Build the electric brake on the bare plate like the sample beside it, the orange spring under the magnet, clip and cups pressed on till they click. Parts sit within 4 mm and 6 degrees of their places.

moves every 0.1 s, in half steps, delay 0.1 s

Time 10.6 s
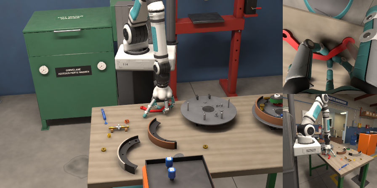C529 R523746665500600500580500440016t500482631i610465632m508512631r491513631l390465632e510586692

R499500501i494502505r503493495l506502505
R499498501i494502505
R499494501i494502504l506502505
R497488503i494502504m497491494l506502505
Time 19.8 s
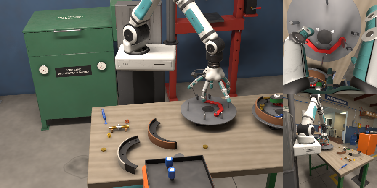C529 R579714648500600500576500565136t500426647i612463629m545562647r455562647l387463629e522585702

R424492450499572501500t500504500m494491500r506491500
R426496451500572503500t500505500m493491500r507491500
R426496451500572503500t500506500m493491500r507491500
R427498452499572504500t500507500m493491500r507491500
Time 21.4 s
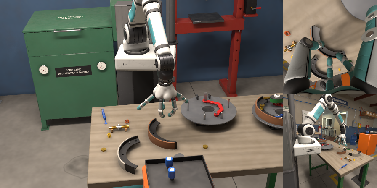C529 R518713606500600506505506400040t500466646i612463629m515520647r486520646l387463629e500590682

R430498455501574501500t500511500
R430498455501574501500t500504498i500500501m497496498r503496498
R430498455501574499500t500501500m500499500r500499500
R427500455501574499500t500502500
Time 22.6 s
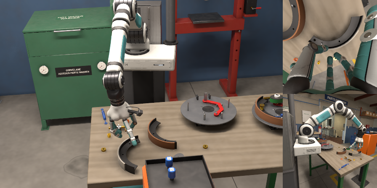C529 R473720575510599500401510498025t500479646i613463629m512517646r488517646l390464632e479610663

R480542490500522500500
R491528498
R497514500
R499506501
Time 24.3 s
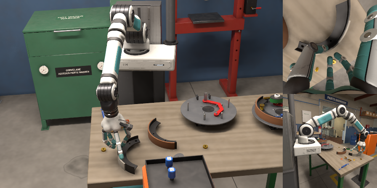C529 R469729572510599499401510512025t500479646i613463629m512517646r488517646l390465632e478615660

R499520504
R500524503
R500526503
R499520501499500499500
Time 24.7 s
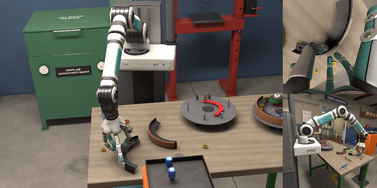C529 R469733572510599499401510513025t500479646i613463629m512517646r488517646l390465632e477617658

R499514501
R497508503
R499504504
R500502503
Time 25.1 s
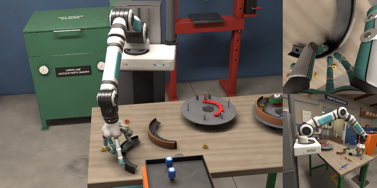C529 R469736572511599498401511513025t500479646i613463629m512517646r488517646l390465632e477619658

hold
R499498501
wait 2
Rt500501500m499499500r500499500l497499497
Rt500505500m498496500r502497500
hold
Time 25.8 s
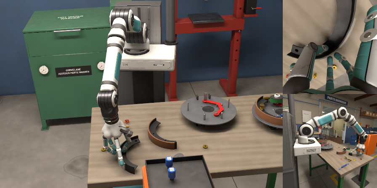C529 R469737572511599499401511513025t500479646i613463629m512516646r488516646l390465632e477619658

Rt500505500m497496500r503497500
Rt500505500m497496500r503496500
Rt500505500m497496500
Rt500505500m497496500r503496500
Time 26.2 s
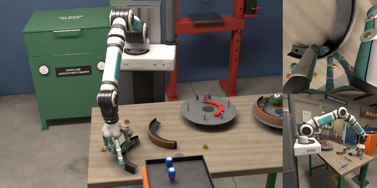C529 R469737572511599498401511513013t500486647i613463629m509512647r491513647l390465632e477619658

Rt500505500m497496500r503496500
Rm500500499r503496500
Rt500506496i499500501m496495496r503496497
Rt500517488i495502505m490486489r509487490l500499500
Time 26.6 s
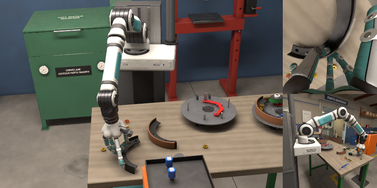C529 R469736572511599498401511513008t500489648i613463629m508511647r493510648l390465632e477619658

Rt500527479i494502505m484478482r514480482l503501502
Rt500528477i494502505m483477480r515478480l505502504
Ri494502505l506502505
R499494501i494502505m485478481l506502505
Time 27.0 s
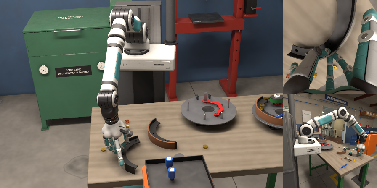C529 R469737572511599499401511513004t500491646i607465634m506509646r494509646l394466635e477619658

R499490501i494502505l506502504
R499482501i494502504
R500472503500498500500
R504460504500494500500i497501502l505502503
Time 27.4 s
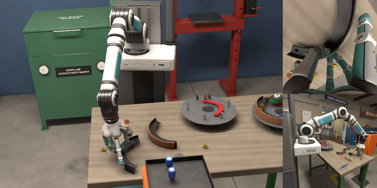C529 R469735572510599499401511513004t500491646i600468640m506509646r494509646l401468640e477617658

R517440511500486500500i496501503l507502504
R532426518499476499500i495501503
R554424530499462499500i498500501l505501503
R575428539500452500500i502499499l504501502
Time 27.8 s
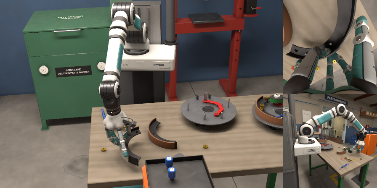C529 R474723575510599500401510499004t500491646i596469643m506509646r494509646l407470643e481608664

R588440545501446499500i500500499
R593452547501442499500
R593462550501438499500
R594468548500436500500i495501502m486478481
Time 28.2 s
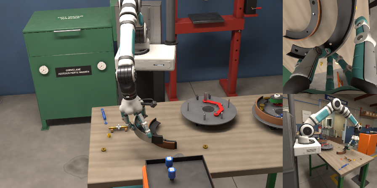C529 R493712584509599504410510459004t500491646i596469642m506509646r494509646l408470644e490598672

R594474548501436499500i493502503
R594476548501436499500
R593480550500436497500
R594482551500434497500
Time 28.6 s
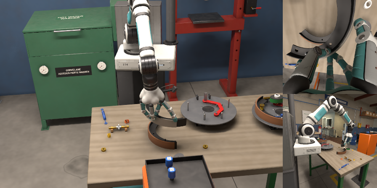C529 R514707594506600508439510421004t500491646i593470643m506509646r494509646l408470644e499593678

R594484548501434499500
R594488548501434499500
R593490550501434499500
R593490550500434500500
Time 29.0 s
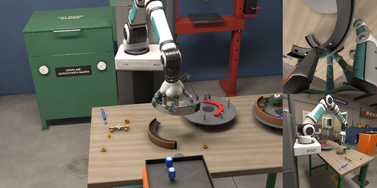C529 R535705605502599510485510402004t500491646i592471643m506509646r494509646l408470644e508591683

R593490550500434500500
R594492548501434499500
R596492549501436499500m487478482
R596494549501436499500
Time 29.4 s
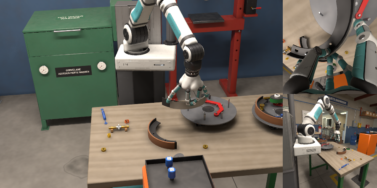C529 R556704615496599509534510407004t500491646i592471643m506509646r494509646l408470644e517590688

R594494551501436499500
R594496551500436500500
R596496552500438500500
R599498552500438500500
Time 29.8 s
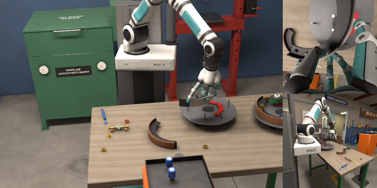C529 R577704625492599506574510433004t500491646i592471643m506509646r494509646l408470644e527592692

R599500552501440499500
R599506552503444500500
R590514547500450500500
R576524542500456500500
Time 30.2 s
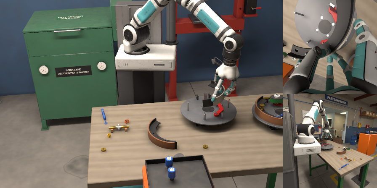C529 R599705636490599503595511471004t500491646i592471643m506509646r494509646l408470644e537597695

R549532529500470500500
R526534516501484499500
R507526507501494499500
R500512503
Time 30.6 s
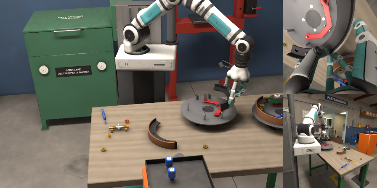C529 R608713641489599501599511490004t500491646i592471643m506509646r494509646l408471644e543602694

R497502503
hold
hold
hold
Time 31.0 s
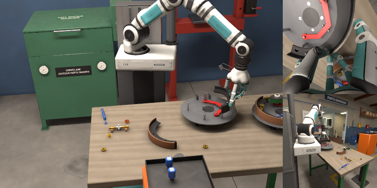C529 R608714641490599501599510490004t500491646i592471643m506509646r494509646l408471644e543602694

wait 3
R500496503502498504500
R500498503503498508500
R500502503503500508500t500528477i497500502m488477482r513478481
R500502503
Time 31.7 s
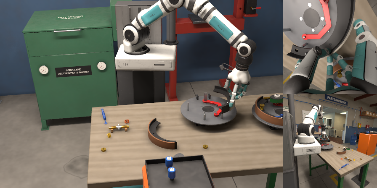C529 R609715641486599503599515491004t500491646i592471643m506509646r494509646l408471644e545605693

R497504503501500501500
R497504503
R499504501
R499500501
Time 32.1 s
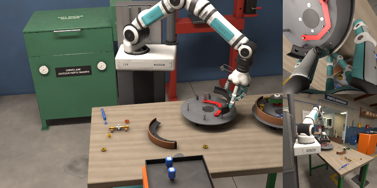C529 R609717641485599504598515491004t500491646i592471644m506508646r494509646l408470644e546606693

R497500503
R497502503
R499510501
R499518501
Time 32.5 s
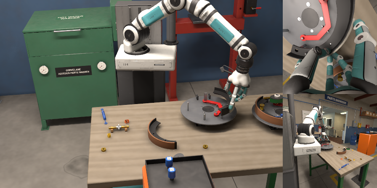C529 R609719641485599504598515491004t500491646i592471644m506508646r494509645l408470644e546606692

R499520501
R499518501
R499514501
R499512501
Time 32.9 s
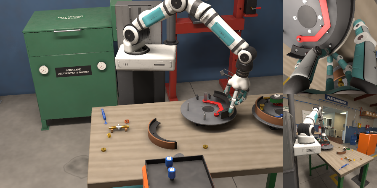C529 R609723641485599504598515491004t500490646i592471644m507508646r494508645l407470644e548609691

R499508501
hold
hold
R497498503t500522484i498500501m491483488r510483487l502500501
Rt500508495i499500500m497494496r504494496l501500500
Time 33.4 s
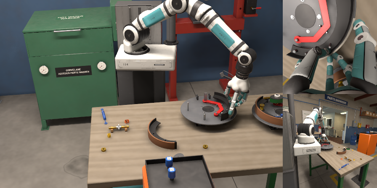C529 R609725641485599504598515491004t500490646i592471644m507508646r494508645l407471644e548609691

Rt500499500i499500500m500501500r500501500l501500500
Ri500500501r500501500l501500500
Ri500500501m500501500r500501500l500500501
Rt500500499i499500500m501500499r500501499
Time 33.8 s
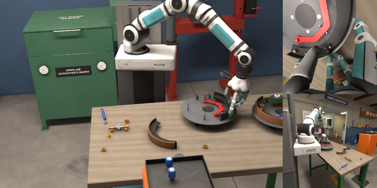C529 R609725641485599504598515491008t500488647i593471644m507510646r493510646l407470643e548609691

Rt500498499i499500500m502502499r498502499
Rt500493499i506498496m504505500r496505500l495498496
R499496501t500490500i512495492m504506501r495506501l492497495
R499494501t500493500i514495491m503505501l485494489
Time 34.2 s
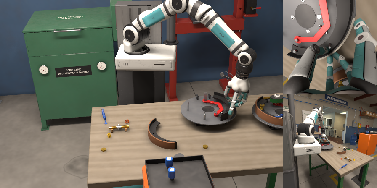C529 R609725641485599504598515491019t500482646i597469641m511514646r490514646l403469641e548609691

R499484501t500497501i512495491l488496491
R494472500i509497493l494498495
R480458495500510500500i507498494l496499497
R463452488500524500500m500501500
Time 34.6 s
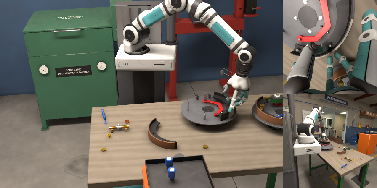C529 R607720641485599504598515488025t500479647i610464632m512516646r488517646l393466635e546606692

R435462476499540499500
R411480464499554499500l496498496
R402492459499562499500i501499499
R403496461500566500500l497499497
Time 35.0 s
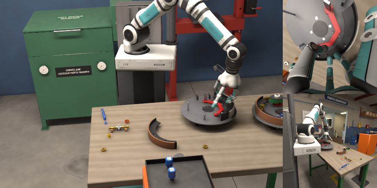C529 R590715634489599508587514453026t500479647i612464629m512517646r488517646l389464631e536599690

R405496462500568500500
R405498462497568500500
R406498463497568500500
R406498466499568501500
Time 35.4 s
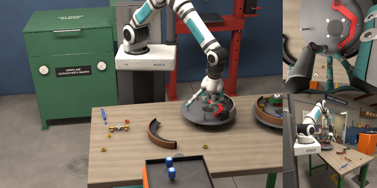C529 R570715625494599512553513416026t500479647i613463629m512517646r488517646l387463629e525595686

R409496466500570500500
R409498466499570501500
R409498463497570500500
R409498466497570500500
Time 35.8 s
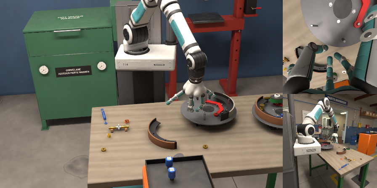C529 R551715617501599513503513401026t500479647i613463629m512517646r488517646l387463629e515592684

R408498465499568501500
R408500465499568501500
R408502465499568501500
R406504463499568501500
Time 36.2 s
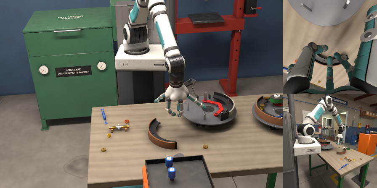C529 R532715609507599510453512412026t500479647i613463629m512517646r488517646l387463629e505592681

R405508465499566501500
R405514465500564503500
R414526467500556503500
R426536471499546501500
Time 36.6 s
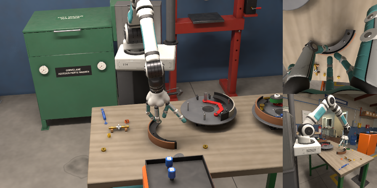C529 R512719601509599507418511443026t500479647i613463629m512517646r488517646l387463629e497594677

R451540482499532501500
R474540493499520501500
R490528499
R496516502
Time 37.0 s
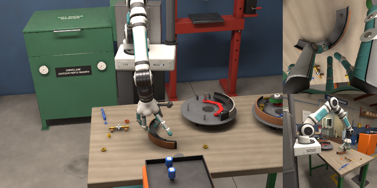C529 R505727598510599505410511458026t500479647i613463629m512517646r488517646l387463629e494598672

R499506501
hold
hold
hold
R497506503
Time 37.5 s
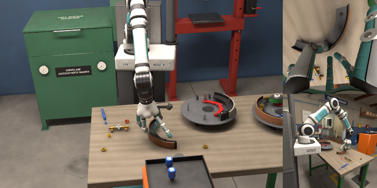C529 R505728598510599504410511458026t500479647i613463629m512517646r488517646l387463629e494599672

R499512504
R499520504
R497524503
R497524503
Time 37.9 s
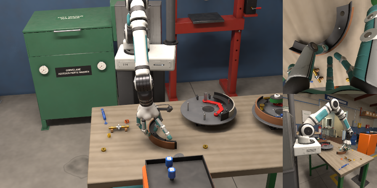C529 R505733598510599505410511458026t500479647i613463629m512517646r488517646l387463629e494601670

R499520501
R499514501
R499508501
R497504503
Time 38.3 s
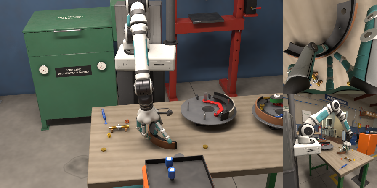C529 R505736598510599504410511458026t500479647i613463629m512517646r488517646l387463629e494602668

R499502504
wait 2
R499498501
hold
Rt500502500m499499500r501499500
Rt500505500m498496500r503496500
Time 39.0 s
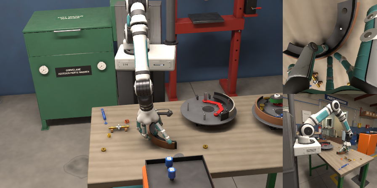C529 R505737598510599504410511458025t500479647i613463629m512517646r488516646l387463629e494603668

Rt500505500
Rt500505500m497496500r503496500
Rt500505500m497496500r503496500
Rt500505500m497496500r503496500
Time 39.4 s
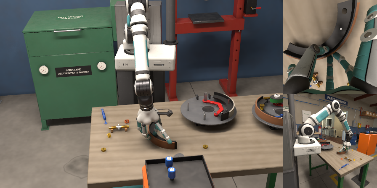C529 R505737598510599504410511458014t500485647i613463629m509513647r491512647l387463629e494603668

Rt500505500m497496500r503496500
Rt500505500m497496500r503496500
Rt500501500m497495500r501499500
Rt500506497i499500501m497495497r504495497
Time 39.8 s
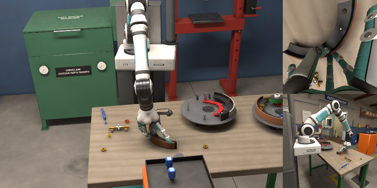C529 R505736598510599504410511458008t500488648i613463629m507510648r493510648l387463629e494602668

Rt500518488i495502504m490487489r510486489l504501504
Rt500528478i494502505m485480481r516479481l506502505
Rt500530475i494502505m484478479r517477479l506502505
Rt500529477i494502505m484479480r516478480l506502505
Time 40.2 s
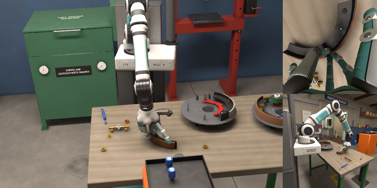C529 R505737598510599505410511458004t500490646i608465633m506508646r494508646l393465634e494603668

R496496502i494502505l506502505
R497492500i494502504l506502505
R499486501i494502504l506502504
R500474503i494502504l506502504
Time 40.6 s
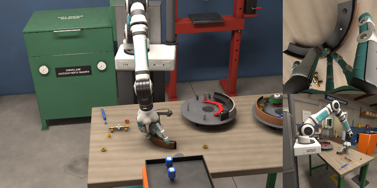C529 R505736598509599504410510458004t500490646i600467639m506508646r494508646l399467639e494602668

R502464504500502500500i493502504
R508444510i493502504l505502503
R518430519500504500500i493502504
R536426535499506499500
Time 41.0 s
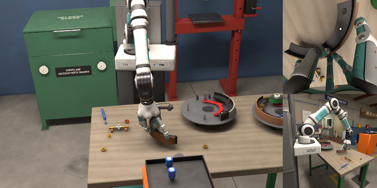C529 R507726600509600504409510459004t500490646i593469643m506508646r494508646l404469642e495596674

R552430550501508499500i496502502m485479481l503501502
R564442561501508499500
R571456568501508499500
R574468570501510499500l501500500
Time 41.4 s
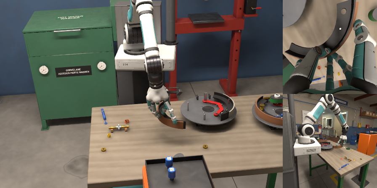C529 R521714612509600503407510465004t500490646i591471644m506508646r494508646l405470643e500587687

R577474570501510499500
R576482572501510499500
R576488572501510499500r515477480l503500501
R570492566501508499500l504501502
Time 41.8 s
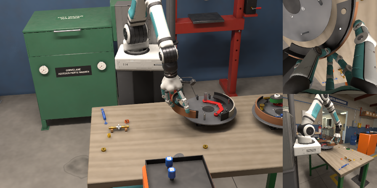C529 R537711627509600502404510472004t500490646i591472644m506508646r494508646l405470643e504582698

R562496559501508499500
R544504543l505501502
R525514526500502497500
R510516512
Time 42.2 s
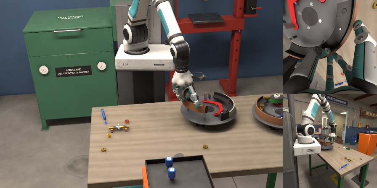C529 R548713636510600502403510476004t500490646i591472644m506508646r494508646l408471644e507581701

R502510504
hold
hold
hold
